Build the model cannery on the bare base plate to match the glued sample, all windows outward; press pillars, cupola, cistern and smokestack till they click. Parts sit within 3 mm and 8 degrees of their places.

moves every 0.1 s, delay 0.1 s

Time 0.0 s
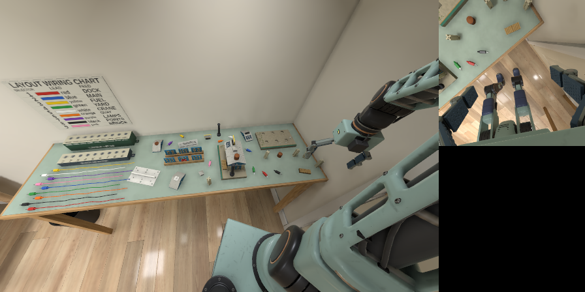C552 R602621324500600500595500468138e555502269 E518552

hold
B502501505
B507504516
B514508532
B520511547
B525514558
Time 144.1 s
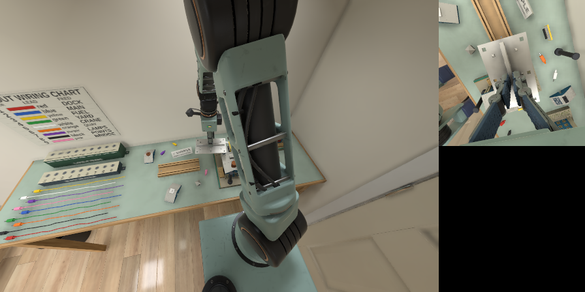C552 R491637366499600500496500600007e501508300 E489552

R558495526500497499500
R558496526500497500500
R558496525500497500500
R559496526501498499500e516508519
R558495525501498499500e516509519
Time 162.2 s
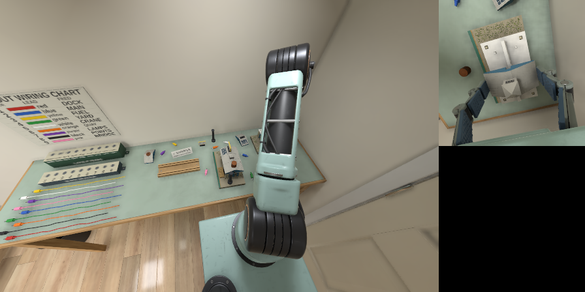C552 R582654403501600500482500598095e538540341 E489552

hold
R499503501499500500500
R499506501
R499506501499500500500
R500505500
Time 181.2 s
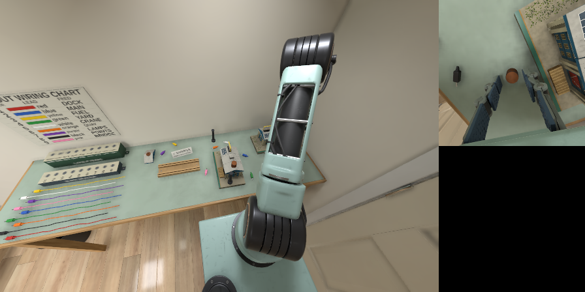C552 R584675368500600499503501600045e543534335 E489552

R500505500
R500502500
hold
R500500500500500500460
R500500500500500500460
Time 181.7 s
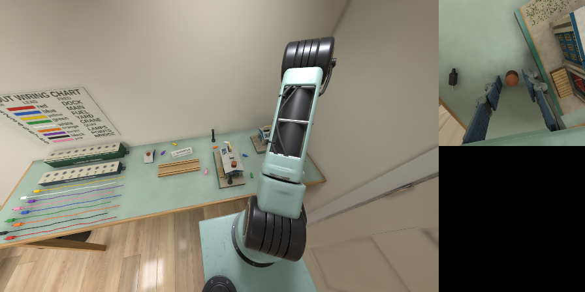C552 R584677368500600500503500600045e545535336 E489552

R500500500500500500460
R500500500500500500466
hold
hold
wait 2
R500488500
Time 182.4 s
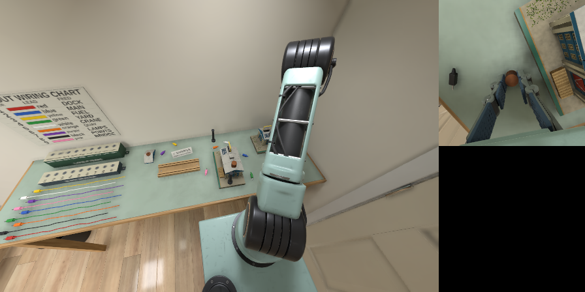C552 R584677368500600500503500600025e545535336 E489552

R499474500
R497459500e482476485
R495449500
R488442500
R480442499499499500500
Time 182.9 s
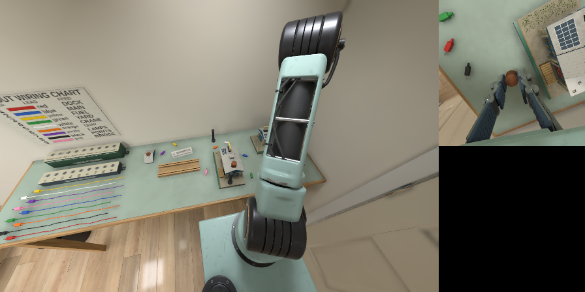C552 R582658368500600501503499600025e538525329 E489552

R467446500
R455457501499499500500
R445474501499498500500e471484476
R438489501499498501500e472490482
R434498501499498501500
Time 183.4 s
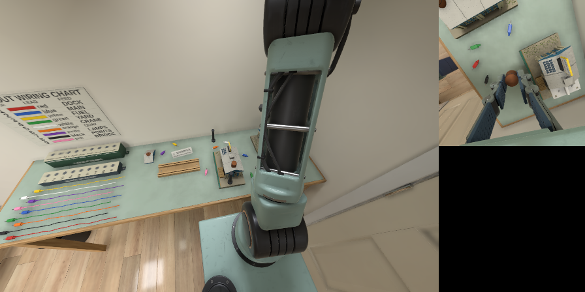C552 R559635369501600501501499600025e524510312 E489552

R434502501499498501500
R435503501
R435503501500498500500
R435503501500498500500
R435504501500498501500e475503496
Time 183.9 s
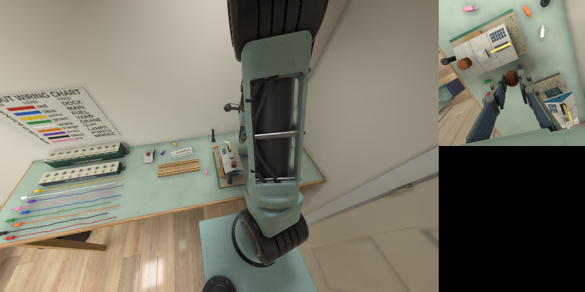C552 R523636370501600500497500600025e511508305 E489552

R436504501500498501500
R435503501500498501500
R435503501500498501500
R435503501500498501500
R435503501500498501500
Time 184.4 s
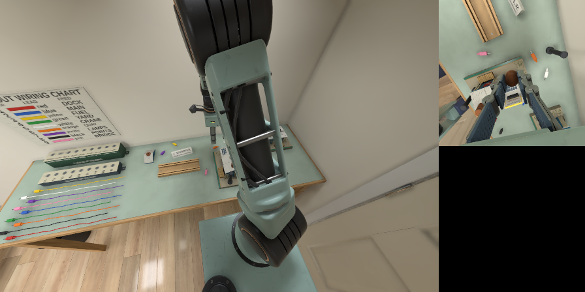C552 R487638372501600500494500600025e497511304 E489552

R435503501500498501500e471514500
R436503501e469516500
R434503501500498501500
R435503502
R436504501501498501500
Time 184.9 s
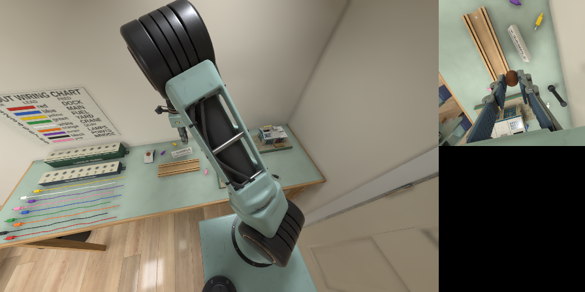C552 R451640373501600499491501600025e481519305 E489552

R436503501501498501500
R436503501500498501500e470529504
R436505501500498501500
R436509501
R440518501501499501500
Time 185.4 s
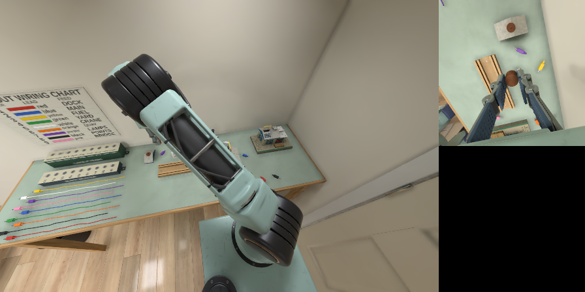C552 R416642374501600500487501599025e465535308 E489552

R446528502
R458539502500499501500
R473545501
R488538502
R497525502
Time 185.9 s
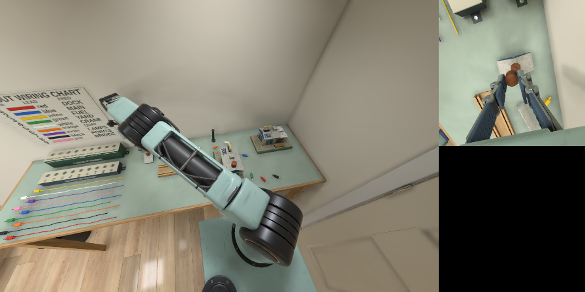C552 R393660374501600499486501599025e453563315 E489552

R500512501
hold
R500500501
hold
hold
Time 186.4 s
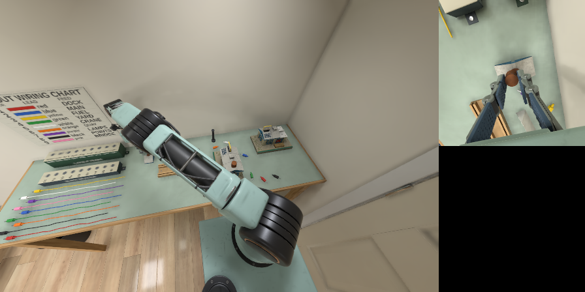C552 R393665375500600500486500599025e452567316 E489552

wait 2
R502504504
R502507507
R502508505
R500506502
R500506500
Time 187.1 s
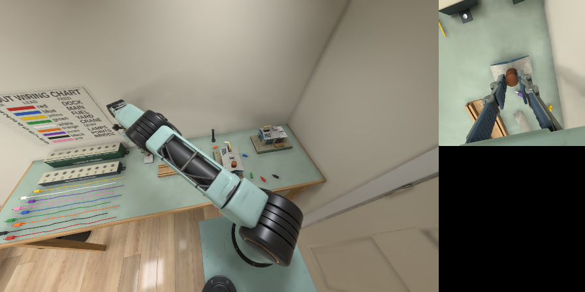C552 R394667377500600500486500599025e452570317 E489552

R500507500
R500508500
R500507500
R500505500
R500505500500500500500
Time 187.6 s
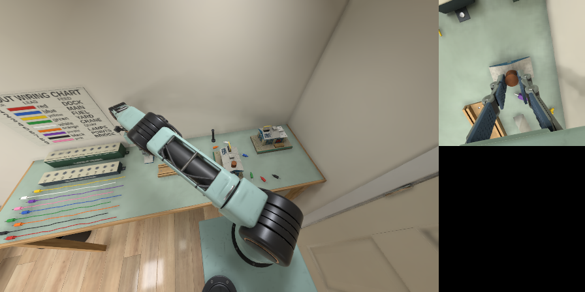C552 R393670377500600500486500599025e452572318 E489552

hold
hold
R500505500500500500540
R500505500500500500540
R500503500499500500540
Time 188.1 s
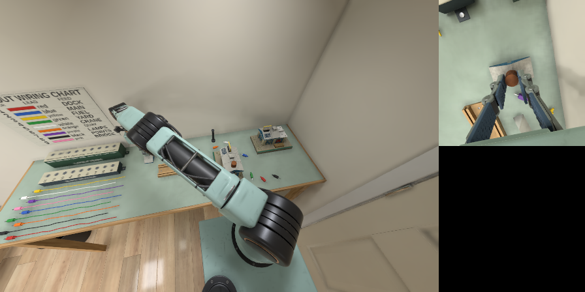C552 R394671377500600501486499599028e452572317 E489552

R500499500500500500540
R500500500500500500540
R499500500500500500540
R500500500500500500532
hold
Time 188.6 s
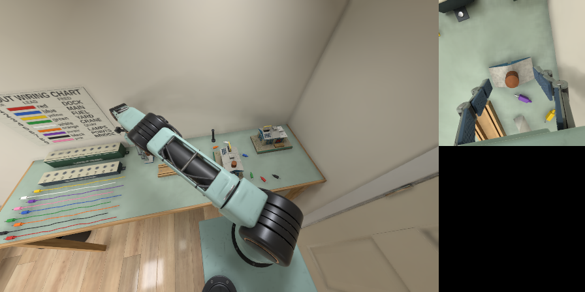C552 R394672377500600500486500599094e452573318 E489552

hold
hold
R500501500
R500507500500501500500
R500514500
R500517501
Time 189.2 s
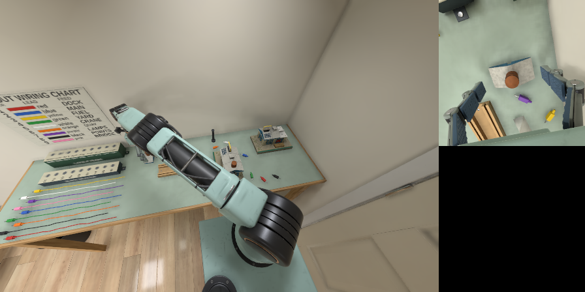C552 R394672377500600500486500599112e452573318 E489552

R500516501
R501514500
R500510500
R500505500
hold
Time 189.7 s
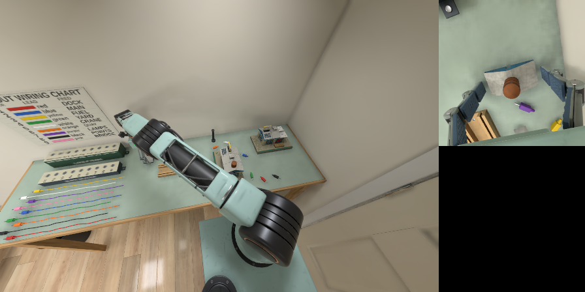C552 R394680377500600500487500599112e452579319 E489552

hold
R500500500500501500460
R500500500500501500460
R500500500500500500460
R500500500500499500460
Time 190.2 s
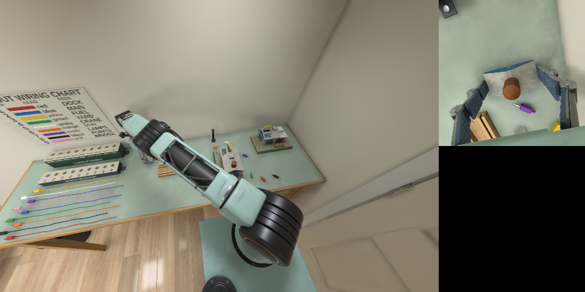C552 R394681377500600500488500599096e452579319 E489552

R500500500500500500490
R500500500500500500490
R500500500500500500490
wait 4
R500488500
R503476501e499481495
R514465502
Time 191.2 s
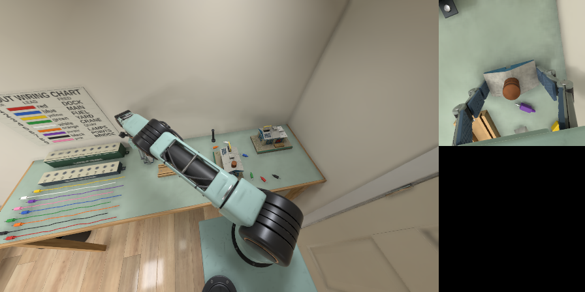C552 R394679377500600500487500599095e452577318 E489552

R527462504
R542465507
R554474509
R560483509
R561488510
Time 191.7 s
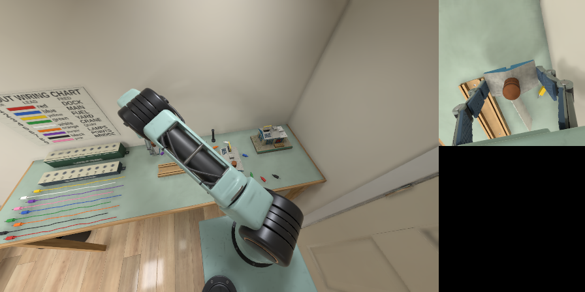C552 R412661380499600501487499599095e459551316 E489552

R562490510500499499500e524471503
R562491510e524475503
R562492510e526478506
R562491511499500499500e527480507
R562491511
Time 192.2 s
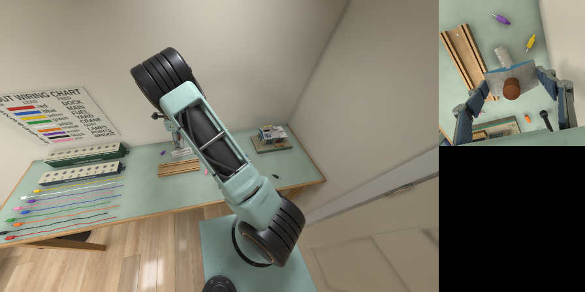C552 R446655384499600501486499599095e474534318 E489552

R563491510
R562492510500499499500
R562491510
R562491510e527490505
R563491511e526493506
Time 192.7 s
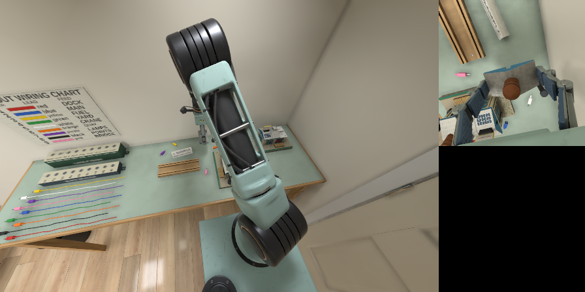C552 R480651389500600500485500599095e490526321 E489552

R562492510e527494507
R561491510e527496507
R563491510500499499500e528497507
R562491510e528499508
R561491511e527501508
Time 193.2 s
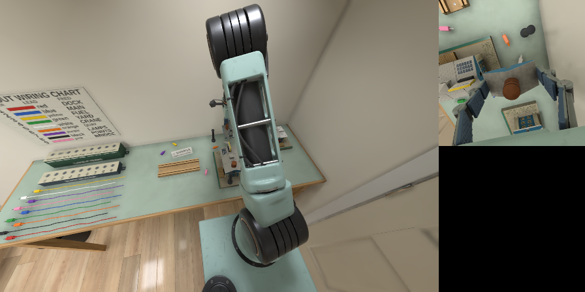C552 R514646394500600500484500599095e506523325 E489552

R563491511e527503509
R563492510e528505509
R562492510e529507509
R562491510501499500500e529509510
R562491510
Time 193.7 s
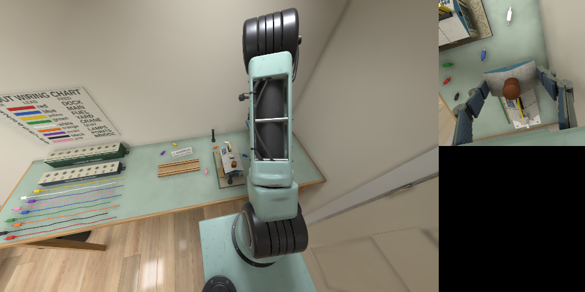C552 R549641399500600499484501599095e522525330 E489552

R563491511
R563493510500500499500
R561500510
R558509510
R545523508
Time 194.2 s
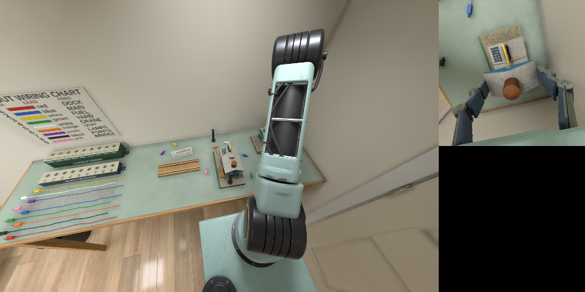C552 R583638404500600499483501599095e540534336 E489552

R531534505
R514532503e508520510
R504523502
R500513500
hold
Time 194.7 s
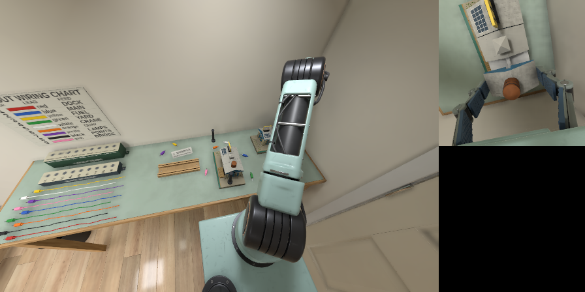C552 R598652406500600499483501599095e550547341 E489552

hold
hold
R496503500
R493507499499500500500
R493508499
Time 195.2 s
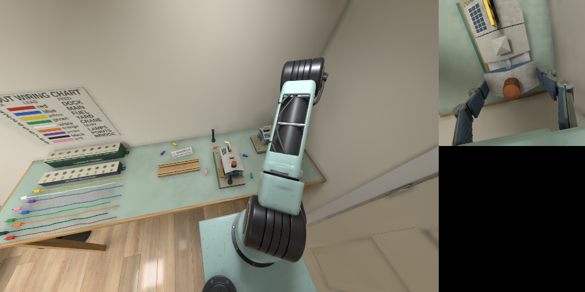C552 R597654406501600500483500599095e550547342 E489552

R495506499
R496505499
R497505500
R499505500
R500505500
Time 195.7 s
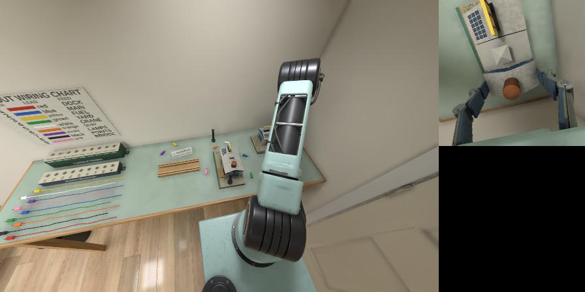C552 R594657406501600499483501599095e548548343 E489552

R501506500
R500507500
R500505500
hold
hold
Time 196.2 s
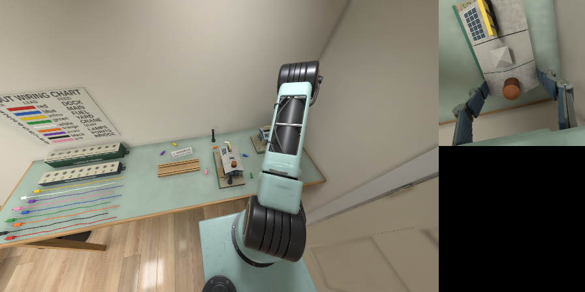C552 R594660406501600499483501599095e549549343 E489552

R500499500500500500514
R500499500500500500510
hold
hold
R500499500
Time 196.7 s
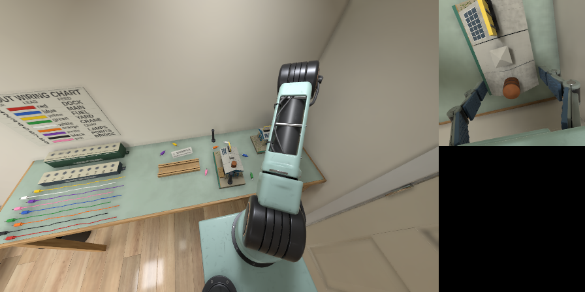C552 R594660406501600499483501599106e549549343 E489552

R500489500
R500478500
R500472500
R498470500499500500460
R489467500499502500460
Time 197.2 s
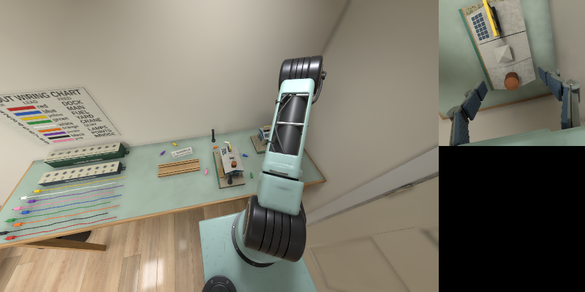C552 R594652406501600499483501599106e548545341 E489552

R476466499500506501460e481479492
R458476498500514501460
R442487499500522502461
R435496499500528502500
R436500498499531502500
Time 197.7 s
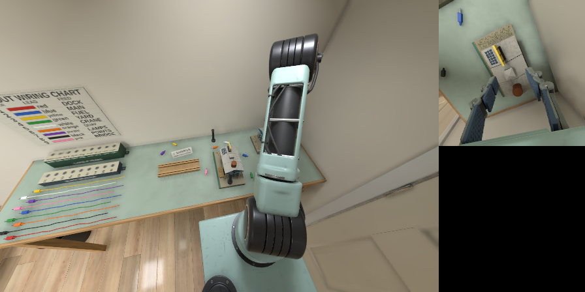C552 R577638406499600500504500600052e536534337 E489552

R436501498500533502500e460490493
R435501498500533502500e458491491
R433501498501533502500e460492489
R434501498501533502500e461494488
R436501498501533502500e461497487
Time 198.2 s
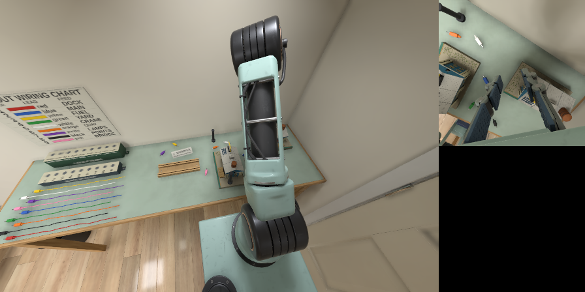C552 R541638406497600503561500579041e514527331 E489552

R436501499501533502500
R435502498501532501500
R437503498501529500500
R441507498501522501500
R449509499501514501500e471511493
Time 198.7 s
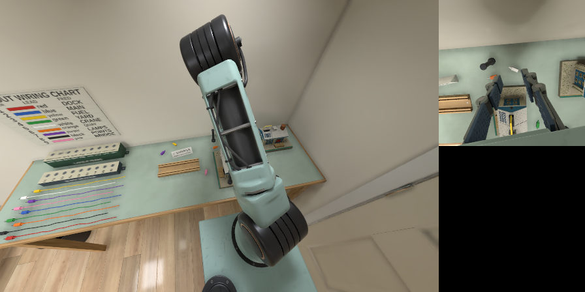C552 R505639405498600508595499531041e492527324 E489552

R467513499500507500500
R482515499
R495510500500500501500
hold
hold
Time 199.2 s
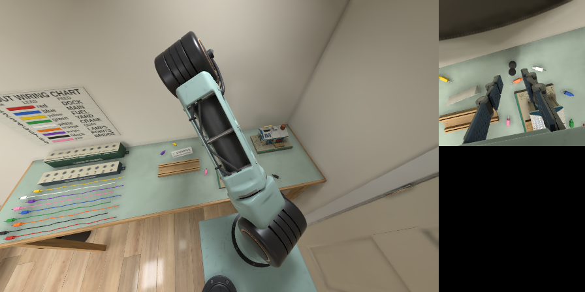C552 R489645405499600508598499518041e482532322 E489552

hold
R500509502
R501518502
R501522502
R500521501
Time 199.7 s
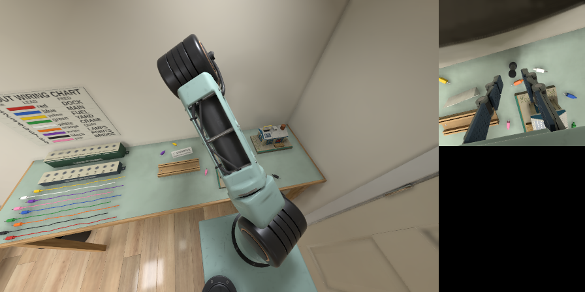C552 R490649405498600509598500518041e482534324 E489552

R500518500
R500513500
R500506500
hold
hold
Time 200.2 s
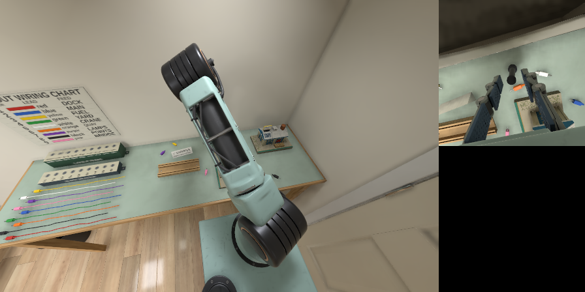C552 R490657406498600508598500518041e482538327 E489552

R500500500500500500460
hold
hold
hold
hold
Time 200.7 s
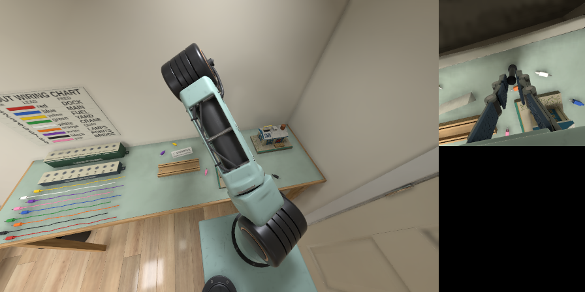C552 R490657406498600509598500518017e482538327 E489552

hold
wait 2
R500489500
R501476500
R505462499500499500500e504482487
R512453500500498500500e508478486
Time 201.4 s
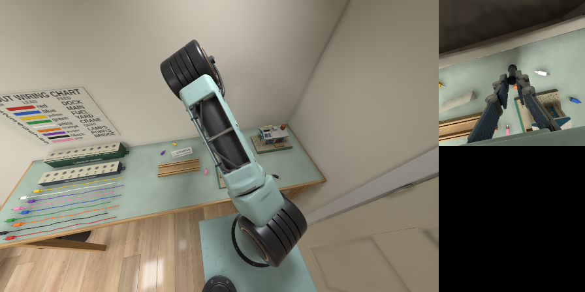C552 R490652406498600509598500518016e483535326 E489552

R525451500500496500500e516477488
R538454500500493500500
R549464499499491500500
R555474500499490500500
R559482500500489500500
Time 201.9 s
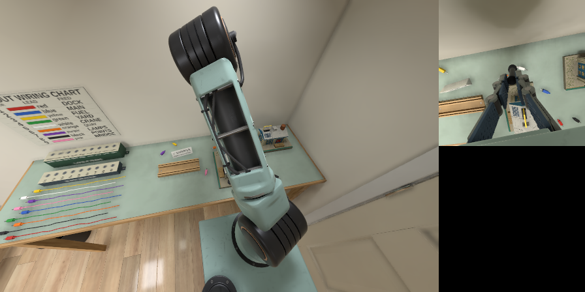C552 R506628405497600509596500528016e493523320 E489552

R561486499500489499500
R561488499500490499500e527497507
R561489500500490499500e526500509
R561490500500489500500e529502509
R562489499500489500500e531503510
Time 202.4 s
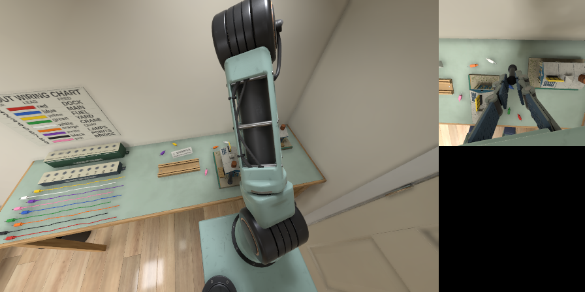C552 R539620404496600508589500547016e510520323 E489552

R562489499500489500500e532505510
R561489499501490499500e532507510
R561489499501490499500
R561488499500489499500
R561489500500489500500
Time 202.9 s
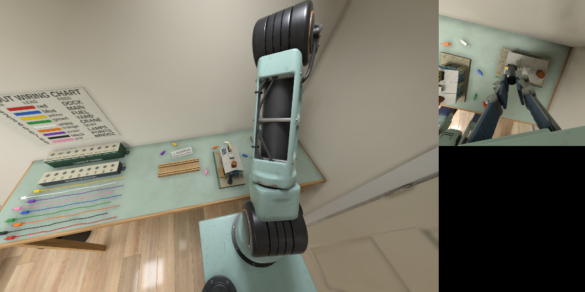C552 R573614403494600507577500564016e528523328 E489552

R561493500500490500500
R555510500501491500500
R545529499501492499500
R530547500501494499500e519524512
R515556501501496499500e509523513
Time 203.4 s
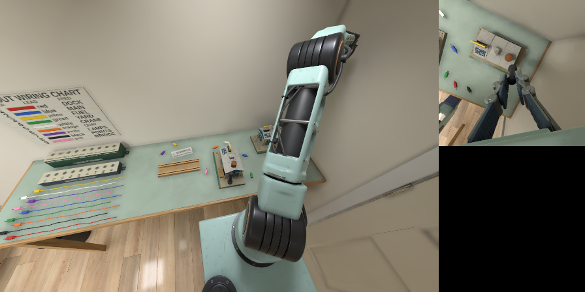C552 R603617402493600505564501577016e549535334 E489552

R506557501e504519511
R501550500501499499500e502515509
R499538500
R499525500500500500500
R499512500
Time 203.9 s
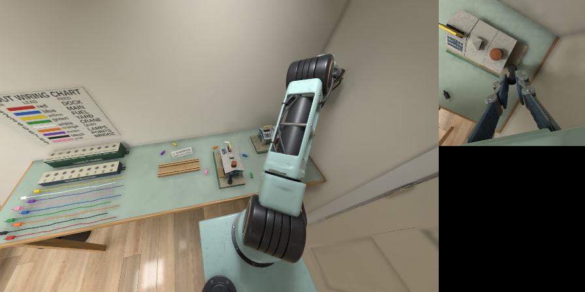C552 R608644402493600506560500580016e553546339 E489552

hold
hold
hold
hold
R497504500
R494508499499500499500
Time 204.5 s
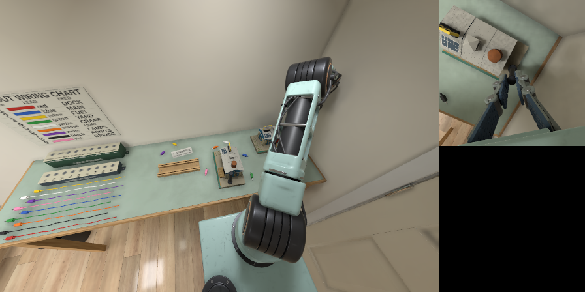C552 R608647402493600505560500580016e554547340 E489552

R495508499
R498505500
R501505500
R500507500
R500507500
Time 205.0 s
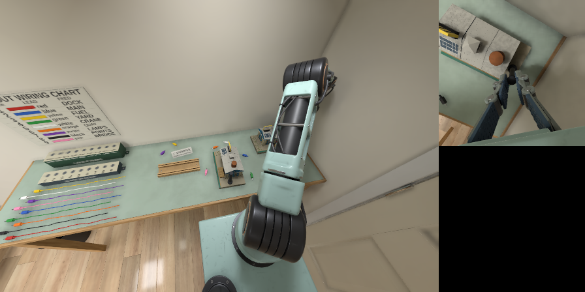C552 R606650402494600504560500580016e552548341 E489552

R500506500
R500506500
R500506501
R500506501
hold
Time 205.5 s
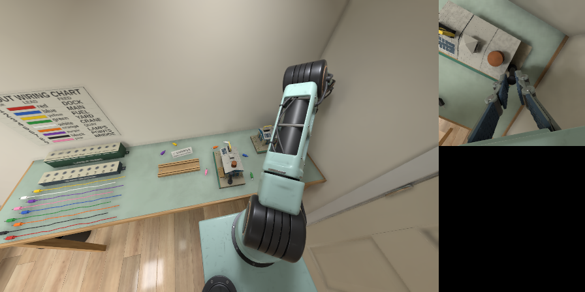C552 R606653402494600505560500580016e553549342 E489552

hold
R500506501500500500515
R500506501500500500514
hold
hold
R500493500
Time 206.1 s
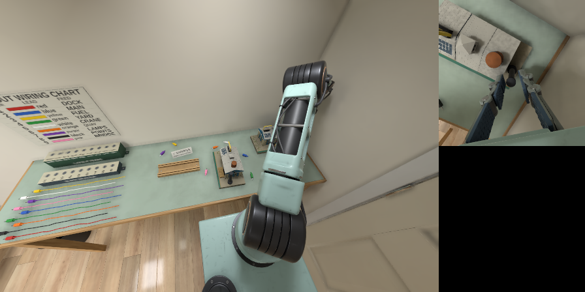C552 R606654402494600504560500580030e553550342 E489552

R500484500
R498475497
R494470493
R487468485499500500540e484473489
R480468476499500500540e477465484
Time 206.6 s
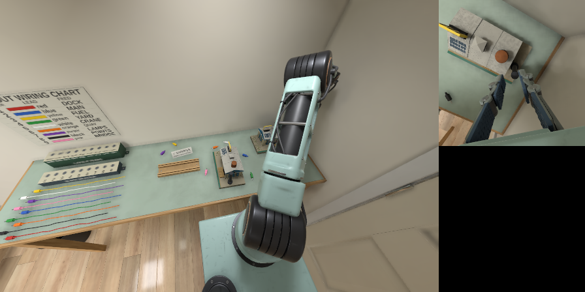C552 R604643400494600505560500580030e551543339 E489552

R474469470500500500540e475459477
R472471467500500501540e475460473
R472473467499500501540
R473475468499500500533
R477482472
